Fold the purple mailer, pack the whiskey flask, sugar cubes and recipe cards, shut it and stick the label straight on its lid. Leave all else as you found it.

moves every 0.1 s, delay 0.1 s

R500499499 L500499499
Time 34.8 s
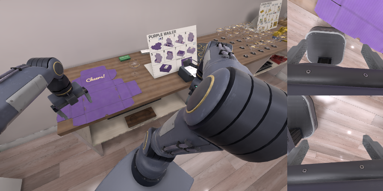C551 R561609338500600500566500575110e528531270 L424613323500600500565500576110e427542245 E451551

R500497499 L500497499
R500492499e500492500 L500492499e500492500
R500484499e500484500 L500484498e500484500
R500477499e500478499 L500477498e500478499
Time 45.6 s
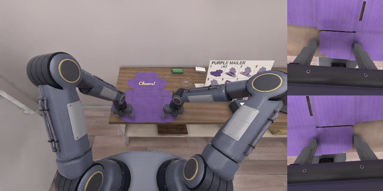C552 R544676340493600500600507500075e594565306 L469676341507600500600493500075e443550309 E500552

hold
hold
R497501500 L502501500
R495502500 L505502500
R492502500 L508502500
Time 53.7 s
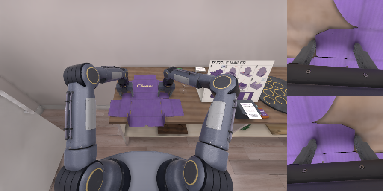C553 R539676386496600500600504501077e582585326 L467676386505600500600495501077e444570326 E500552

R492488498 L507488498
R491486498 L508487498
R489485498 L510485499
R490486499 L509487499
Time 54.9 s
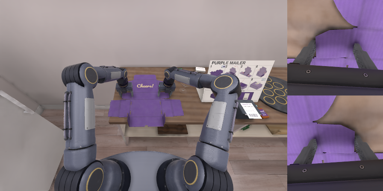C553 R539675386495600500600505501077e582585326 L468675386506600500600494501077e444570325 E500552

R487482498500500504500e501496498 L512481499500500496500
R484481498500500504500e498495499 L515481499500500496500
R480482498500500504500 L519483499500500496500
R477484498500500504500 L522484499
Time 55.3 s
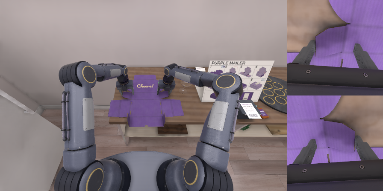C552 R536668387492600500600508500077e582582325 L471668386509600500600491502077e444567324 E500552

R478488499500500504500 L522487499500500496500
R478488499500500504500 L522488499500500496500
R478489499500500505500 L522489499501500494500
R478490499500500507491 L523490499501500492491
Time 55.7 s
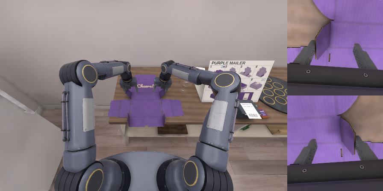C553 R527663386487599500599513501075e579581326 L480663386513599500599487501075e446565323 E500552

R480496499500500510500 L520496499500500490500
R482503499500500512475 L517503500500500489475
R487510499500500513500 L512510500500500488500
R491513499501500512475 L508514499500500487476
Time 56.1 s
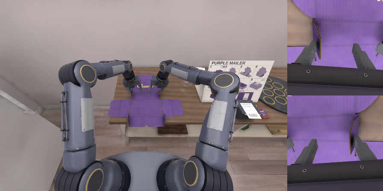C553 R519663386473596500596527501059e581585326 L488663386527596501596473501057e442568324 E500552

R494516499500500511500e516524500 L505517499500500488500
R496518499500500510500 L504518499501500490500
R498518499500500507500 L503516499501500493500
R498514499500500504500 L502514499500500496500
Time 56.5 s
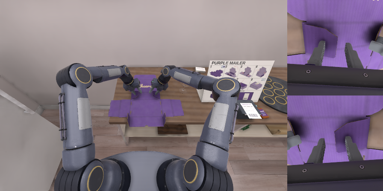C553 R517670386458591500591542501041e587594327 L490670386542591501591458501040e435574327 E500552

R498508498 L502508499
R501500499500500499510 L499500499500500501510
R508484499500500494500 L492484499500500507500
R516466499500500487525 L483466499500500513525
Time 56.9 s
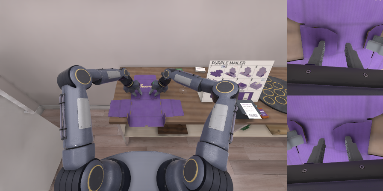C553 R517672386458591500591542501041e586593326 L490672386543590500590457501040e436574327 E500552

R520458501501500483500 L479458501501500516500
R521464506502500482528 L477464505501500517512
R521485521504501486500 L478485520503499514500
R520503536506501490531e482511512 L480503535505499511503
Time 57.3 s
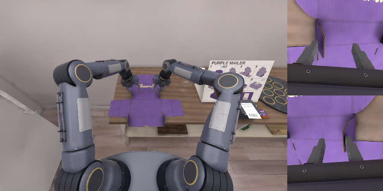C552 R525657389479598502598521501041e580580325 L482657388522598502598478501069e443565323 E500552

R518517545507501493500e481524517 L481518545507499508500
R517520548508501494521e479529518 L482521548508499507503
R517521549509501493500 L480521549509499506500
R516520546508501494500 L482520545508499505500
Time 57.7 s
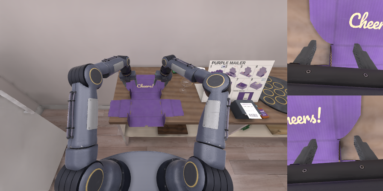C553 R533664407489599511599511501076e571591332 L474664407510599511599490501075e448579330 E500552

R510512529506501496500 L488513529506499503500
R504505511
hold
R500499498
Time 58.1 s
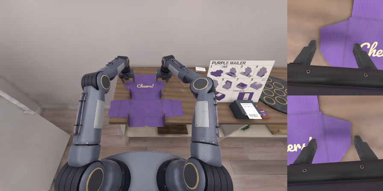C553 R536668417494598518600506501076e566596334 L470669417507598518600493501075e450586333 E500552

R500499499500500500500
hold
hold
hold
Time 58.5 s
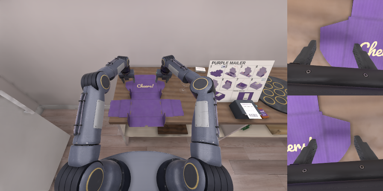C553 R536668417494598518600506501076e566596334 L470669417507598518600493501075e450586333 E500552

hold
R500510499 L500510499500500501500
R500520499 L500520499
R500523499 L499522499499501501500
R499515499 L499514499
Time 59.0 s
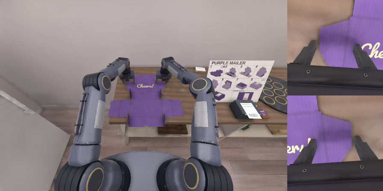C553 R536674417494598517600506501076e566599335 L470674417506598518600494501075e451590334 E500552

R497507499 L502507498
R495502498 L505502499
R492502498500499501500 L508502499
R490501498 L510501498
